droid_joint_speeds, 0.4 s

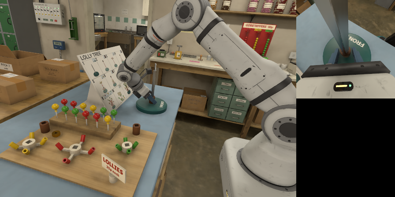R joints 21 49 90 -42 70 -40, 507 -327 40, -50 -48 -72, -69 72 -1, 42. Torso joints 527. Base. Camera 322 466 421, 23 -88 -42, -95 -29 8

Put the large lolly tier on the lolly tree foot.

[-0.05, -0.03, -0.05, 0.05, 0.08, -0.03, 0.62, 0.000, 0.000, 0.000, 0.000]
